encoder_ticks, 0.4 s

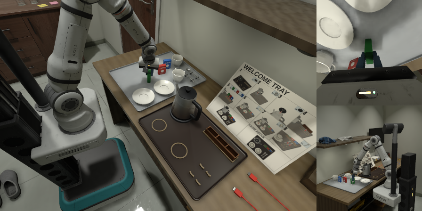R joints -18 22 122 27 25 -68, 502 188 61, 14 25 -96, -88 48 0, 21. Torso joints 410. Base. Camera 200 -547 682, 30 58 -76, 91 -40 6
1845,2303,3442,2360,2336,1280,21,410,0,0,2048

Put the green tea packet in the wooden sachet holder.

1848,2289,3439,2346,2351,1293,18,411,0,0,2048
